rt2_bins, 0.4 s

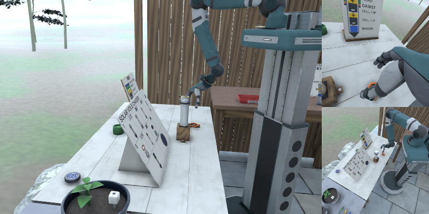R 313 -235 146, 32 19 -93, 22 -97 -12, 74, tips 15 2 125, 21 91 126, 4 91 125. Base. Camera 926 934 561, -33 -89 -31, -94 34 1

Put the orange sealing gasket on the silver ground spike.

0 94 115 82 115 104 91 60 128 128 128 128 128 128 128 128 128 128 128 128
